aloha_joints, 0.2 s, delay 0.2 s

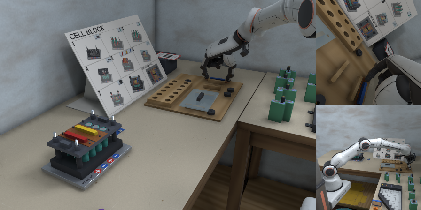R joints 54 52 56 25 48 -103, 624 -623 33, 6 -36 -93, 99 13 2, 41, tips 23 26 177, 31 117 178, 9 62 105, -14 57 93, -30 55 85. Torso joints 395. Base. Camera 173 497 469, 51 -74 -44, -83 -56 0
[0.937, 0.905, 0.980, 0.428, 0.845, -1.793, 0.30, 0.023, 0.026, 0.177, 0.031, 0.117, 0.178, 0.009, 0.062, 0.105, -0.014, 0.057, 0.093, -0.030, 0.055, 0.085, 0.395, 0.000, 0.000, 0.000]

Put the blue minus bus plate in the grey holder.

[0.989, 0.882, 1.020, 0.474, 0.907, -1.946, 0.19, 0.023, 0.033, 0.177, 0.031, 0.110, 0.178, 0.008, 0.062, 0.105, -0.014, 0.057, 0.093, -0.030, 0.055, 0.085, 0.395, 0.000, 0.000, 0.000]
